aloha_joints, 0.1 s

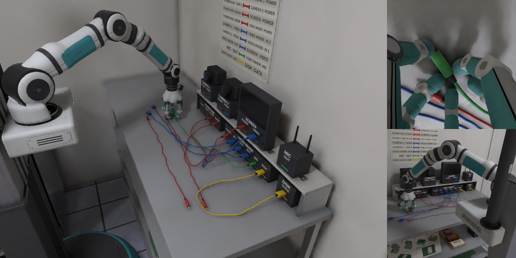R joints -28 64 71 1 44 131, 632 313 17, 0 2 -100, -24 -97 -2, 51, tips 0 -44 147, 16 -5 147, 17 23 147, -16 23 147, -15 -5 147. Torso joints 790. Base. Camera 213 -942 755, 33 78 -53, 92 -39 0
[-0.494, 1.112, 1.246, 0.023, 0.773, 2.292, 0.33, 0.000, -0.044, 0.147, 0.016, -0.005, 0.147, 0.017, 0.023, 0.147, -0.016, 0.023, 0.147, -0.015, -0.005, 0.147, 0.790, 0.000, 0.000, 0.000]

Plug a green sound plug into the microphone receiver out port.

[-0.494, 1.113, 1.245, 0.022, 0.774, 2.293, 0.26, 0.000, -0.043, 0.147, 0.015, -0.005, 0.146, 0.012, 0.016, 0.148, -0.011, 0.016, 0.148, -0.016, -0.005, 0.147, 0.790, 0.000, 0.000, 0.000]
